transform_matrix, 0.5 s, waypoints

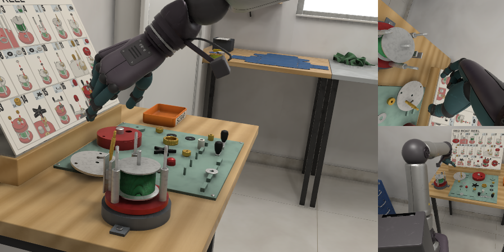R 647 -164 139, 29 -52 -80, 76 64 -14, 44, tips 15 6 124, 15 87 126, 6 43 74, -10 40 66, -21 39 60. Base. Camera 588 554 339, -10 -95 -29, -99 8 8
matrix: -0.582 0.758 0.294 0.647 0.565 0.637 -0.525 -0.164 -0.585 -0.139 -0.799 0.139; gripper: 0.044; thumb: 0.015 0.006 0.124; index: 0.015 0.087 0.126; middle: 0.006 0.043 0.074; ring: -0.010 0.040 0.066; little: -0.021 0.039 0.060
base: 0.000 0.000 0.000

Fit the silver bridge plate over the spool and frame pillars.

matrix: -0.522 0.819 0.237 0.669 0.622 0.556 -0.552 -0.196 -0.584 -0.141 -0.800 0.129; gripper: 0.062; thumb: 0.015 -0.006 0.124; index: 0.015 0.100 0.126; middle: 0.006 0.043 0.075
